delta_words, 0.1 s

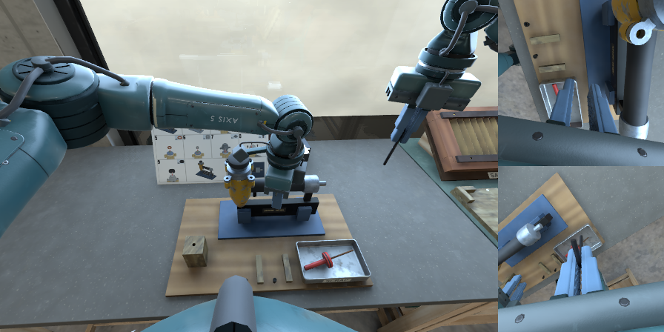R 304 240 355, -1 100 0, 94 1 -34, 4. L 67 384 309, 0 100 1, 30 -1 95, 19. Base. Head -3 42. Camera 594, 0 67 74, 100 0 0

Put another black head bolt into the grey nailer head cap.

R right 0 close 4 L right 1 down 35 near 42 cw 21 B500500500
